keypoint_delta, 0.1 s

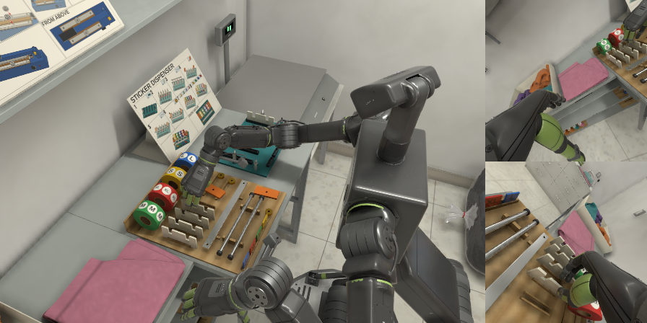R -148 934 821, -24 97 10, -40 0 -92, 16, tips 15 32 125, 24 62 125, 7 62 125, -10 40 66, -22 39 60. L -49 773 378, 1 100 0, 95 -1 -31, 96, tips 15 12 123, 21 -106 124, 4 -106 125, -13 -107 122, -28 -104 102. Base. Camera 1792, 0 68 73, 100 0 0

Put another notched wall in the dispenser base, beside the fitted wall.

R501499501498500496502500504t500500500m500500499r500500499l500500500 L500500500500500500500500500 B500500500
